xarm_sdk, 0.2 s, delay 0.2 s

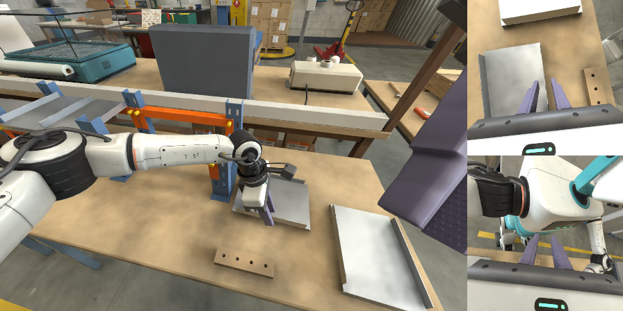R 192 -147 413, -43 56 -71, 36 83 44, 32. L 392 -147 41, -13 -31 -94, -93 38 0, 32. Base. Head -7 43. Camera 152 -10 520, 72 -9 -68, -12 -99 0
right.set_servo_cartesian([192.0, -146.7, 412.7, 148.4, -33.8, 175.5])
right.set_gripper_position(210)
left.set_servo_cartesian([391.7, -146.7, 40.7, -180.0, -19.8, -112.1])
left.set_gripper_position(213)
base.move(0.0, 0.0, 0.0)
head.move(-7.1, 43.1)

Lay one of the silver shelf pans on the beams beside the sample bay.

left.set_servo_cartesian([391.0, -147.7, 36.4, -179.8, -19.9, -112.0])
left.set_gripper_position(1)
base.move(0.0, 0.1, 0.0)
